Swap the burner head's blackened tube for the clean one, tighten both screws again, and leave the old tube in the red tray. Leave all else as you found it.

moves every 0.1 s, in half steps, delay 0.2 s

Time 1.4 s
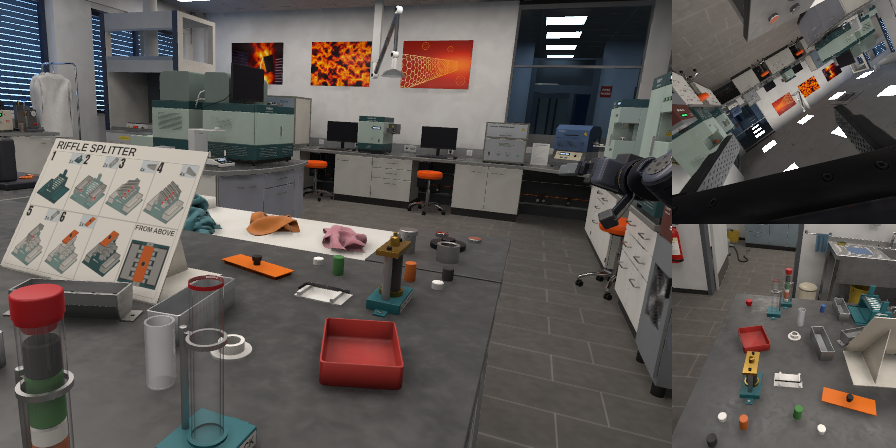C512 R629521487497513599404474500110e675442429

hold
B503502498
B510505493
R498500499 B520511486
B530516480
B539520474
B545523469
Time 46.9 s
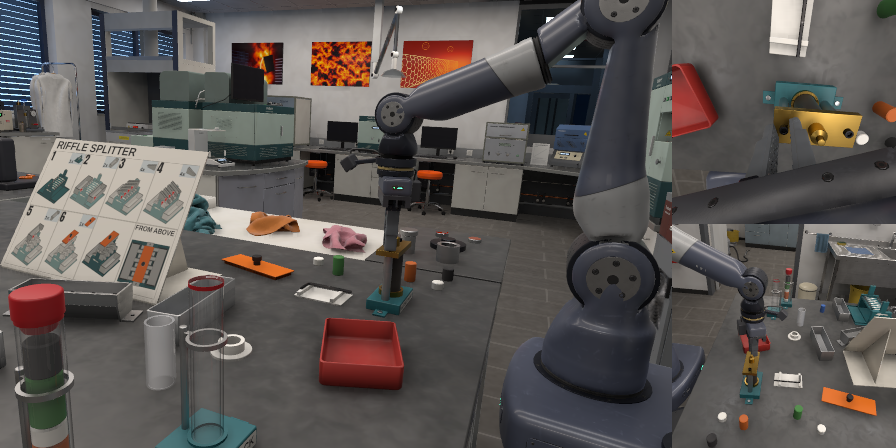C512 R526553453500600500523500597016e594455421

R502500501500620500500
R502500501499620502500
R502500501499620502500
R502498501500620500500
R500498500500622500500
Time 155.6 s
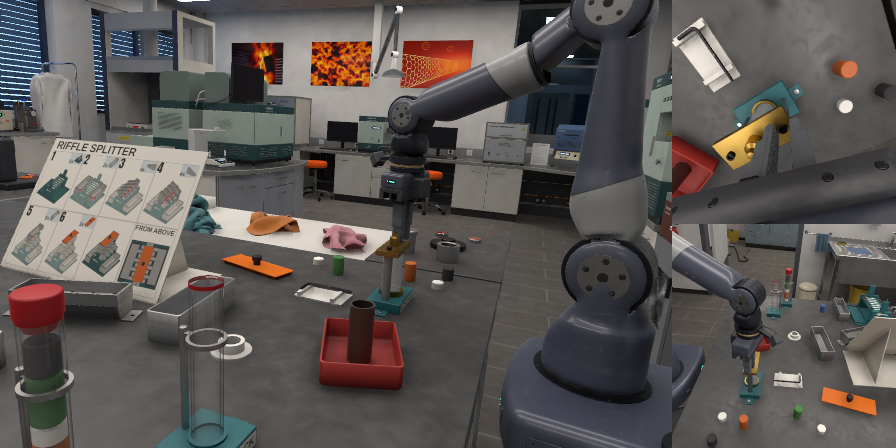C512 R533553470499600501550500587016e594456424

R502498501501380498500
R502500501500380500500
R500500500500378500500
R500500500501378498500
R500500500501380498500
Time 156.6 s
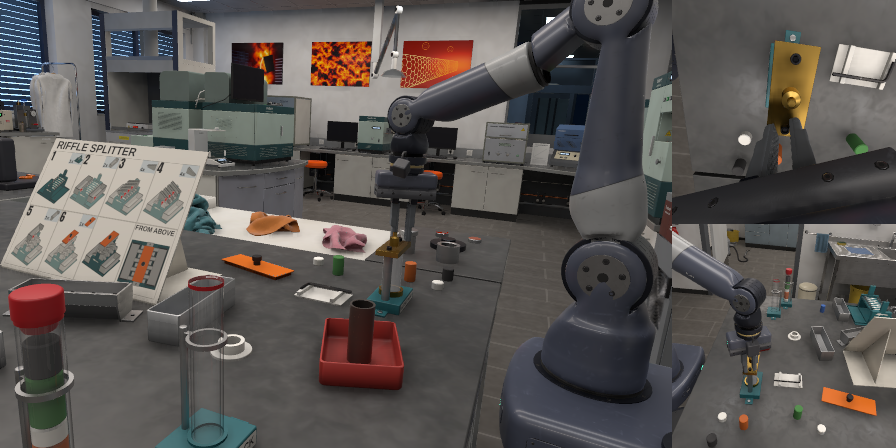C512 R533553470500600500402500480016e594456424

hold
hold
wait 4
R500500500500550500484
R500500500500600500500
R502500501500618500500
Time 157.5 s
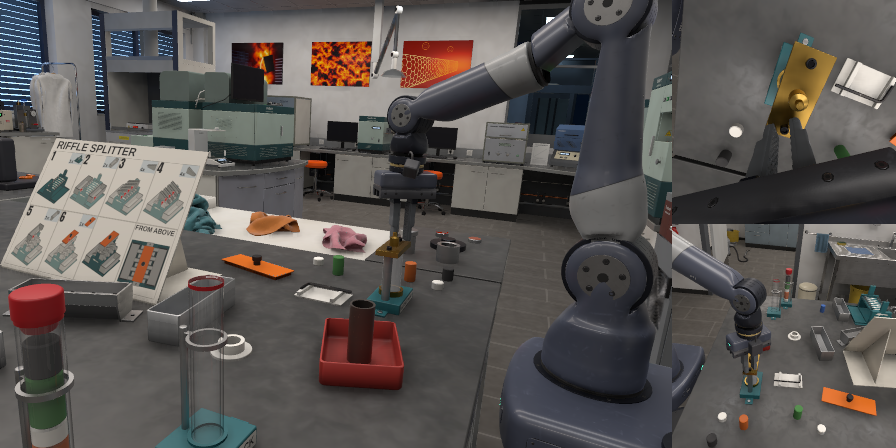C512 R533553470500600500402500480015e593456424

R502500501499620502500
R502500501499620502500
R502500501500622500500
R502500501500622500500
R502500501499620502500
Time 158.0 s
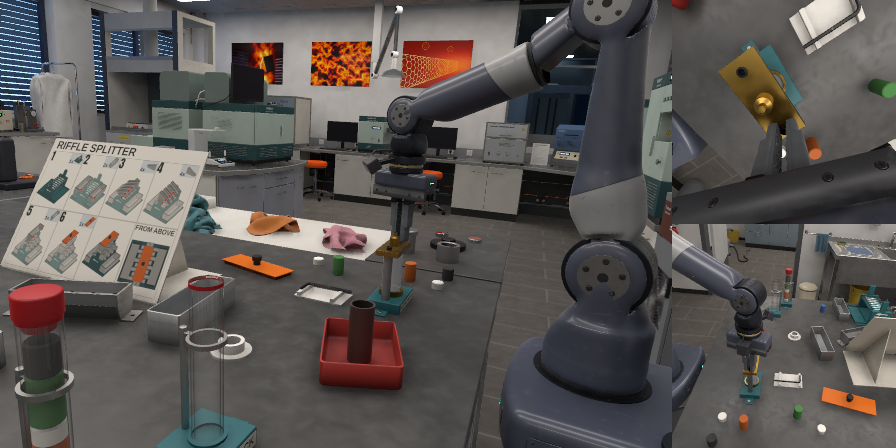C512 R533553470499600500428499570009e593456424

R502500501499620502500
R502500499500622500500
R502500499500620500500
R502500499499622502500
R502500499499620502500
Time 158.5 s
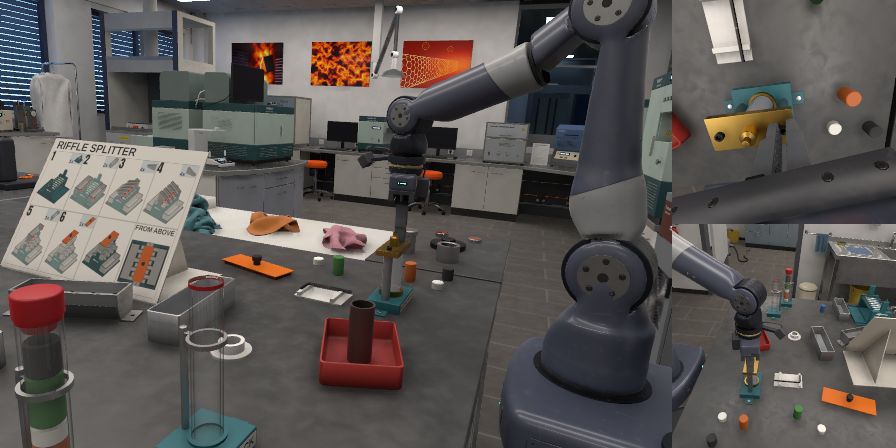C512 R533553470500600501543499590009e593456424

R502500499498620501500
R502500499498622501500
R502500499499620502500
R502500499499620502500
R502500499499620502500
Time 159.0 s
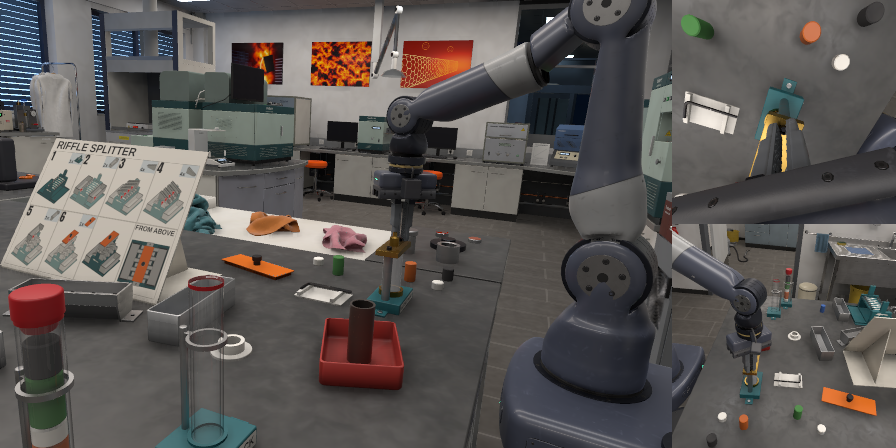C512 R533553470500600501599500512009e593456424

R502500499500620500500
R501500498500620500500
R501500498499620502500
R501500498499620502500
R500500500499622502500
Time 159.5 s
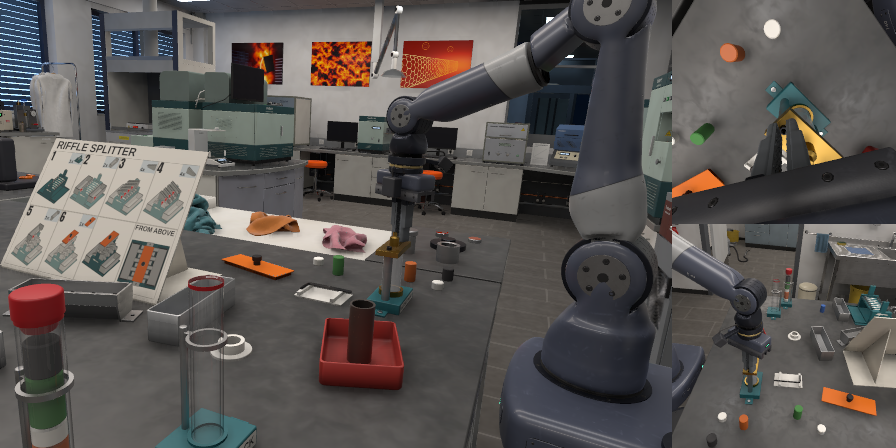C512 R533553470500600501544501410009e593456424

R500500500499604502510
R500500500499520502500
R502500501500430500504
R502500501501388498500
R500500500501380498500
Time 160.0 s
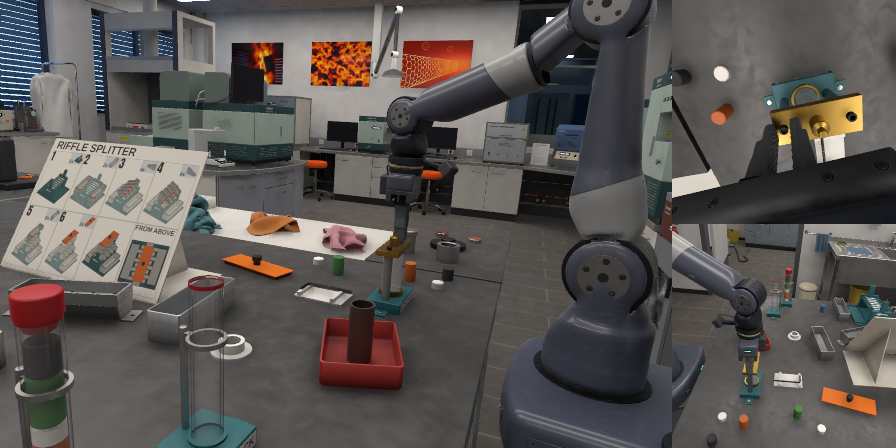C512 R533553470500600501475500403019e593456424

R500500500500380500500
R502498501500380500500
R502498501501378498500
R500500500501380498500
R500500500501380498500
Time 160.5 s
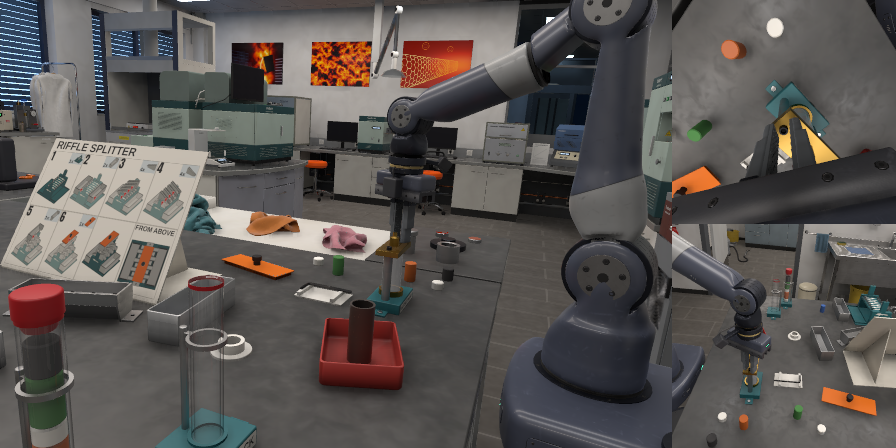C512 R533553470500600501581501442016e594456424

R502500501498380499500
R502500501498380499500
R500500500501380498500
R500500500501378498500
R500498500500380500500
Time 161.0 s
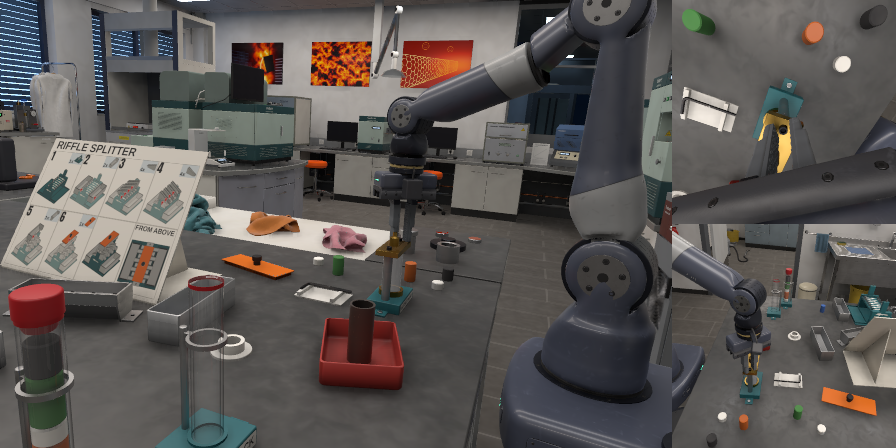C512 R533553470500600500588500548016e593456424

R502498501500380500500
R502500501501378498500
R502500501501380498500
R500500500500380500500
R500500500500380500500
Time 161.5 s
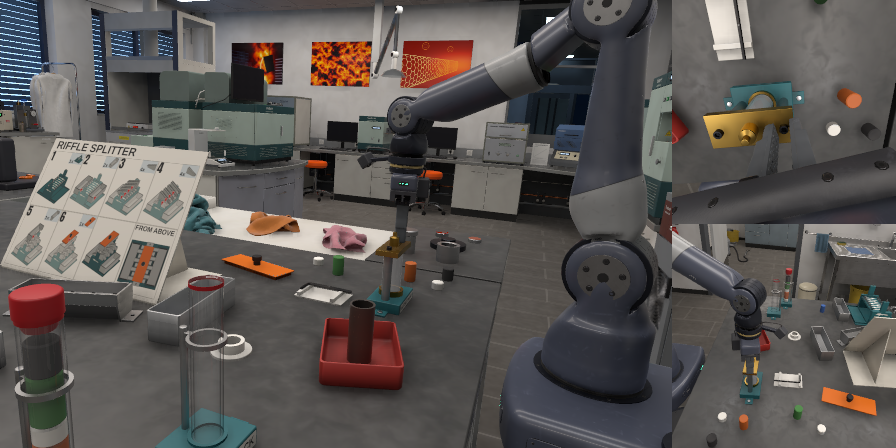C512 R533553470500600501495499600016e593456424

R502500501501380498500
R502498501501380498500
R500498500500380500500
R500500500500378500500
R502500501500396500484
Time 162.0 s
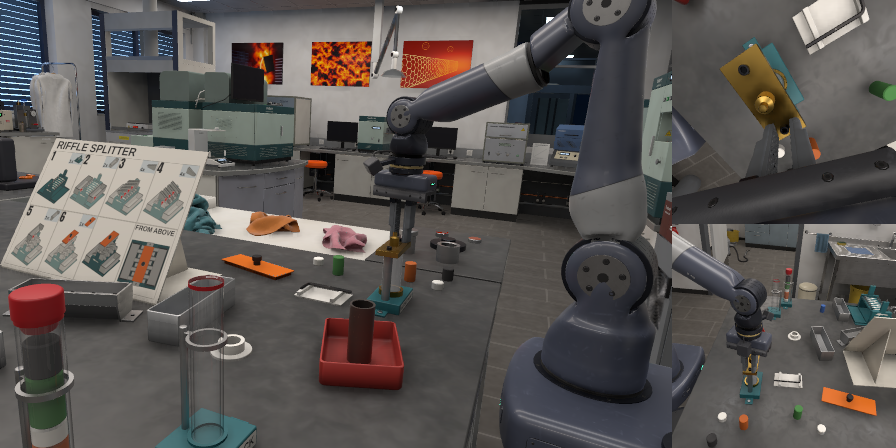C512 R533553470500600500413500550016e593456424

R502500501500480500500
R502500501500568500500
R502500501500612500500
R502500501500620500500
R502500501500622500500
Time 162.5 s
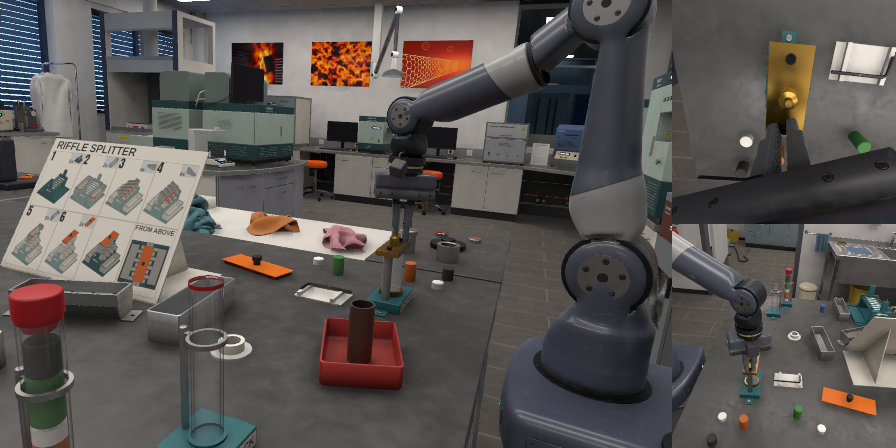C512 R533553470500600500401500511009e593456424

R502500501499620502500
R502500501499620502500
R502500501500620500500
R502500501500620500500
R502500501499620502500
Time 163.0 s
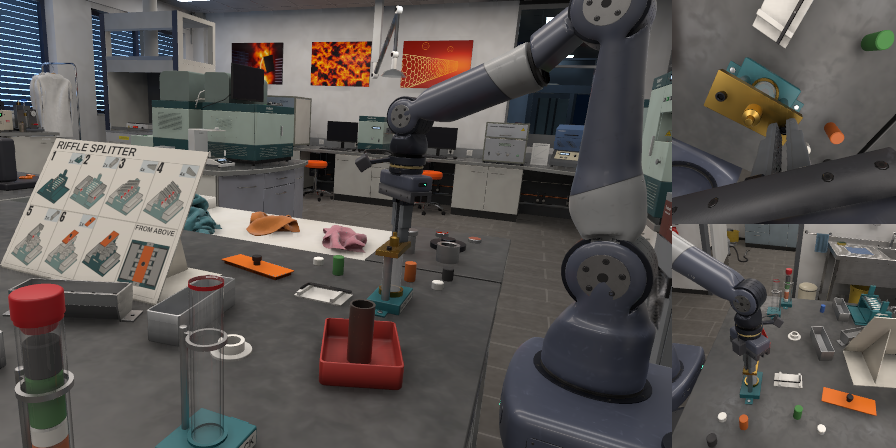C512 R533553470499600500466499594009e593456424

R502500501499620502500
R502500501500620500500
R502500499500622500500
R502500499499620502500
R502500499499620502500
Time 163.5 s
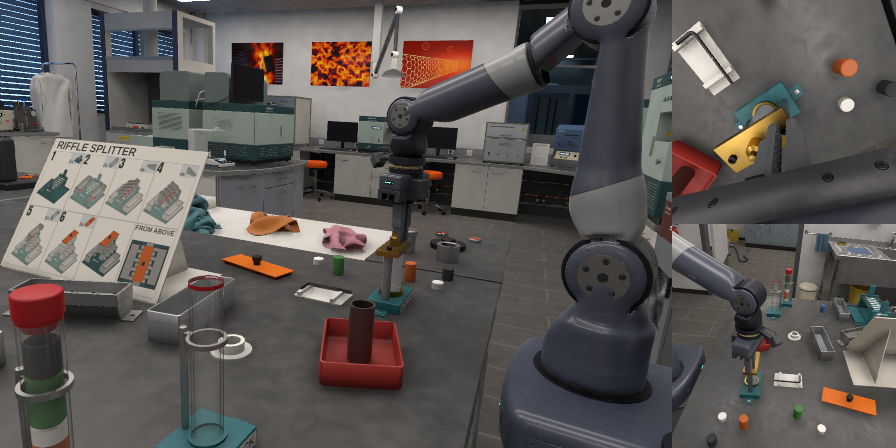C512 R533553470500600501578500563009e593456424

R502500499499622502500
R502500499499620502500
R502500499499620502500
R502500501499620502500
R502500501499620502500
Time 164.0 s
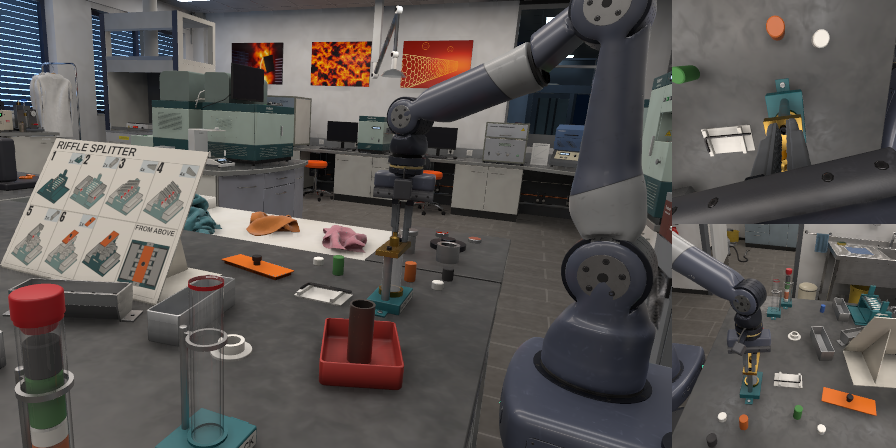C512 R533553470500600501595501468009e593456424

R502500499499620502500
R501498498500620500500
R500498500498622499500
R500500500499614502500
R502500501499572502500
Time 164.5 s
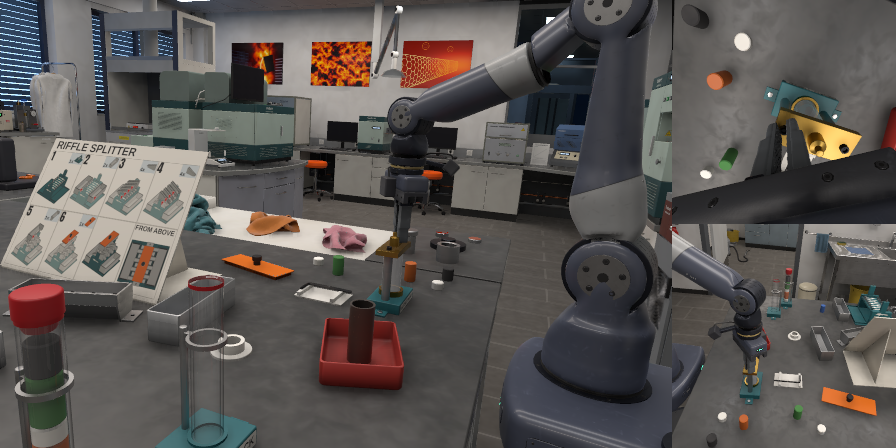C512 R533553470500600501501501400009e593456425

R502500501500528500500
hold
hold
R500500500500500500510
R500500500500500500507
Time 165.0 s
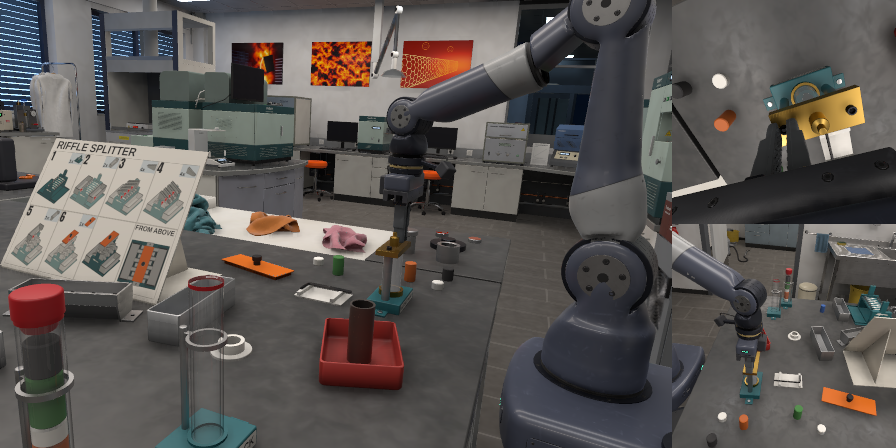C512 R533553470500600500459500409009e593456424

hold
R502498501
R502498501500492500500
R502492501500452500500
R500486500500410500500
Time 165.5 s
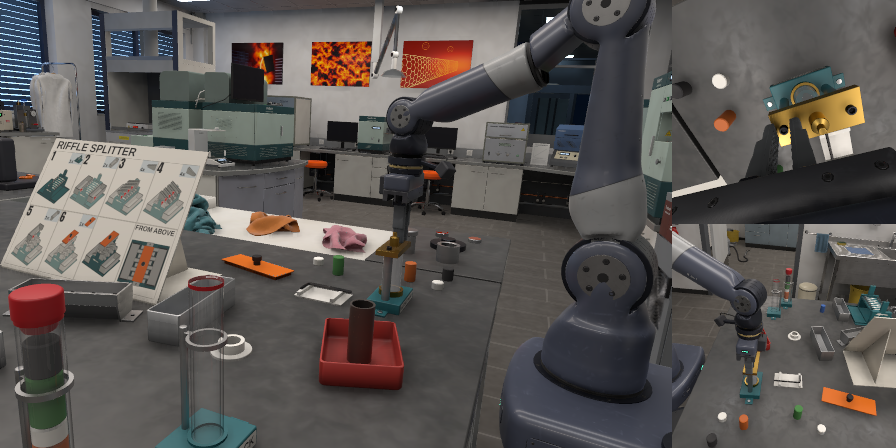C512 R533553470500600500460500409016e593456425

R500478500500390500500
R500474500500386500500
R501472498501386498500
R502476494501386498500
R496482486500386500500
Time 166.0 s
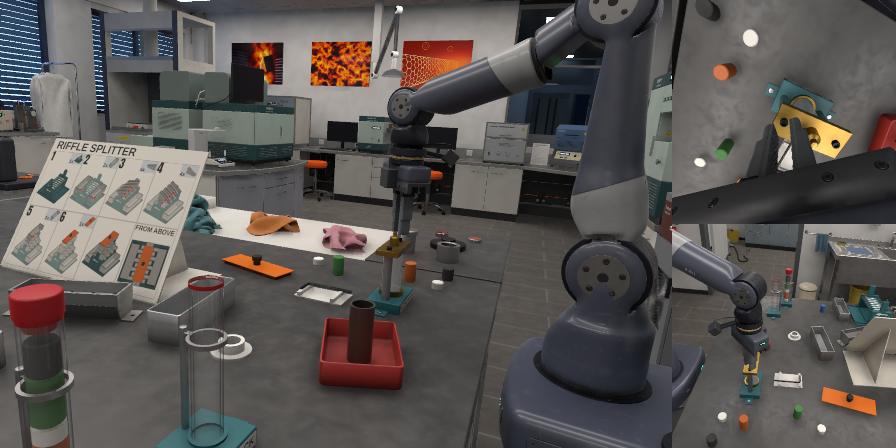C512 R533548470500600500543501410016e595455423

R490490476500386500500
R486496467501386498500
R486500463501386498500
R484500460500386500500
R482500460498388499500
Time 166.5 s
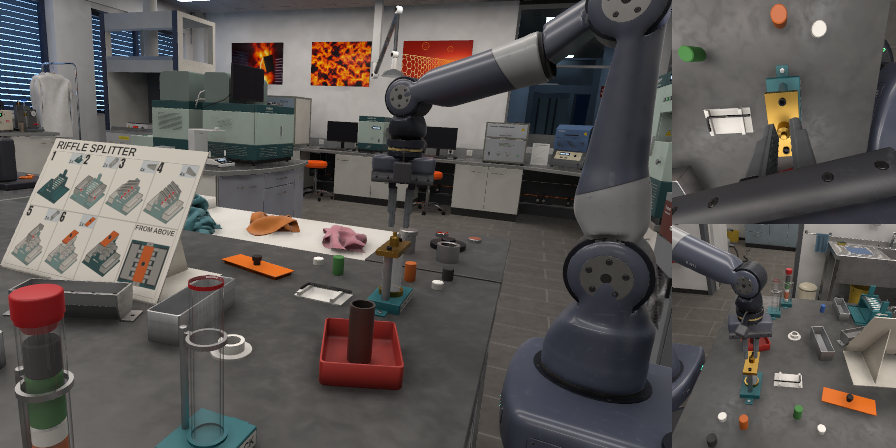C512 R530545463500600501600500495016e597455421

R486500463499386498500
R488502470501386498500
R493506479500388500500
R497512489500388500500
R499520496500386500500
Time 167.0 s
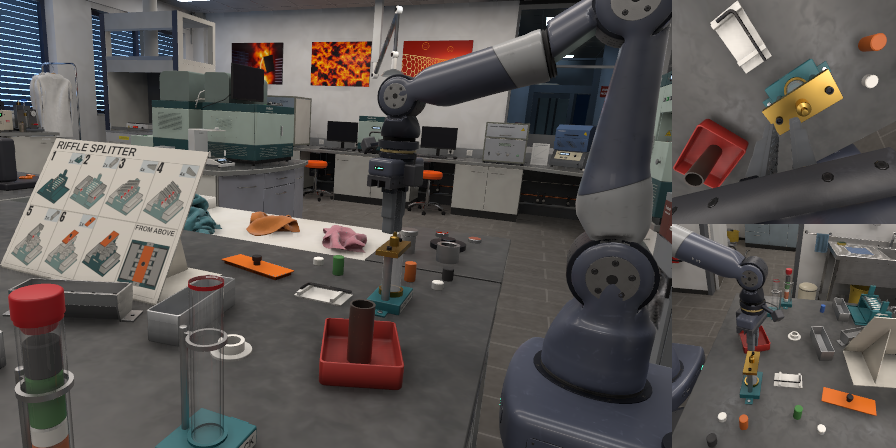C512 R526546454500600501554499584016e597455420

R500526500501384498500
R499528502501386498500
R500526500501386498500
R500516500500386500500
R502506501500394500484
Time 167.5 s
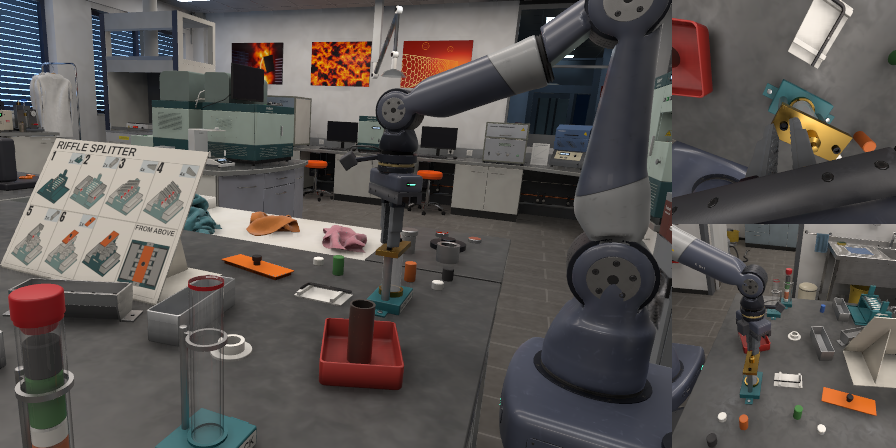C512 R526553453500600501444499583016e595455421

R502500501500432500500
hold
R502498501500496500500
R502498501500508500500
R502500501500550500500
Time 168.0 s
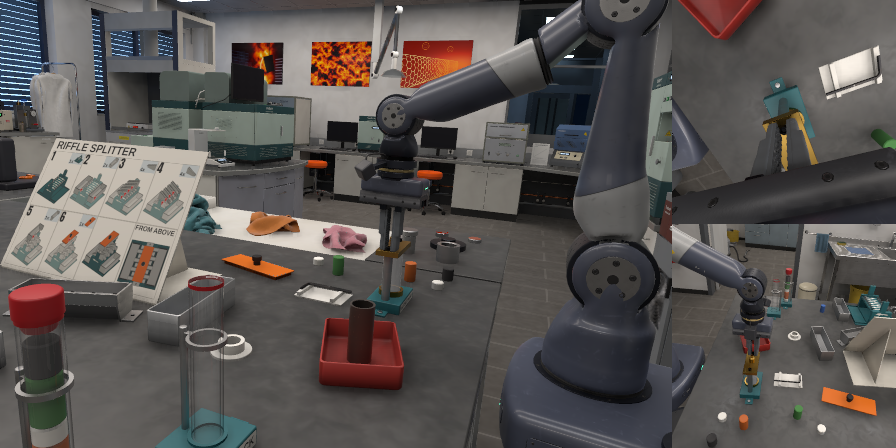C512 R526553453499600501410499544009e594455421

R502500501500596500500
R500500500500616500500
R500500500499618502500
R500500500499620502500
R502500501499622502500
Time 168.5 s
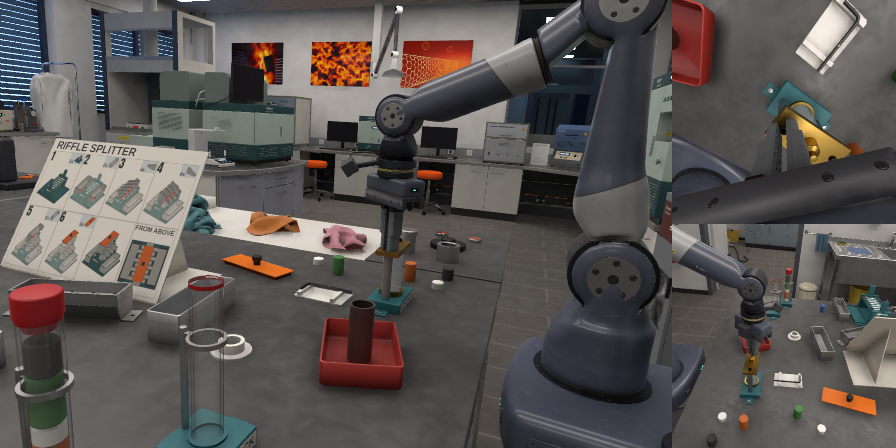C512 R526553453500600501470499595009e594455421

R502500501499622502500
R502500501499622502500
R502500501498620501500
R500500500498622501500
R500500500500622500500
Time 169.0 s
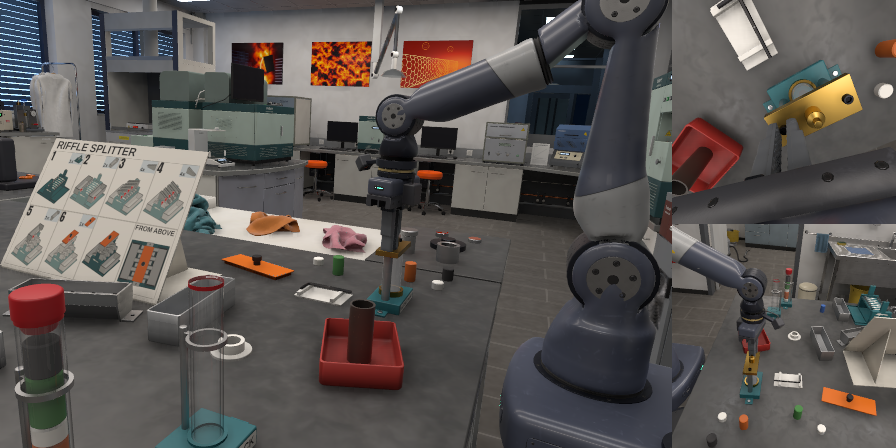C512 R526553453500600501564500576009e594455421

R500498500500622500500
R500498500499620502500
R500500500499612502500
R502500501499570502500
R502500501500526500500
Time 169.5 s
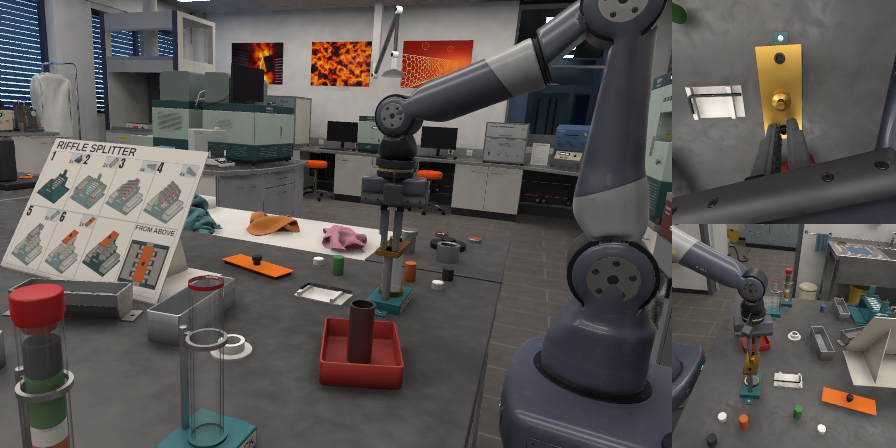C512 R526553453500600500597500476009e594455421

hold
hold
R502500501500500500510
R502500501500500500508
hold
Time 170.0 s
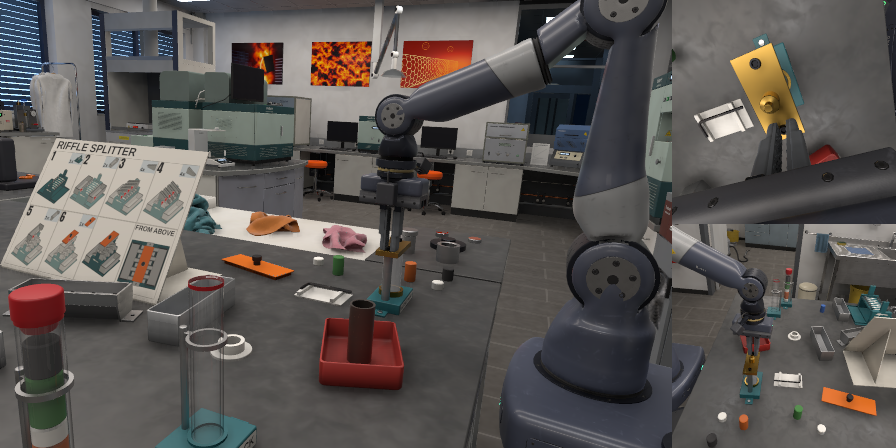C512 R526553453500600500590500456009e594455421

hold
R500496500
R500480500
R499462502
R495448505498492501500
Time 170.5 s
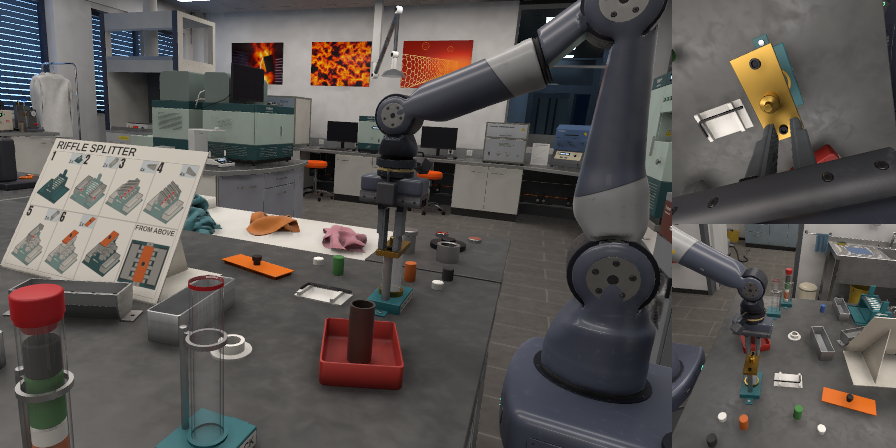C512 R526553453500600500590500456017e594455421

R486444506495482503540
R474458511491466504540
R462482518487452503540
R455506520483444501540
R455520520483442501540
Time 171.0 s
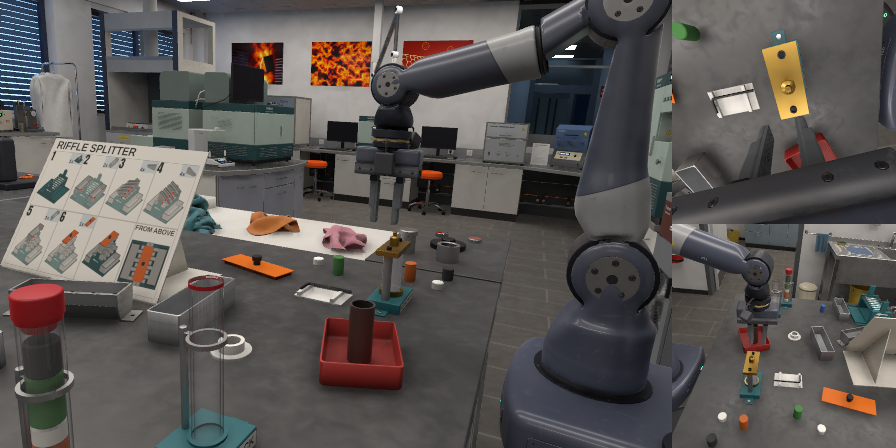C512 R522541455498600495596500474031e595455421

R456530523482440499535
R456534523482440497500
R456538523482440497500
R458536523483440495500
R459536526484440491500
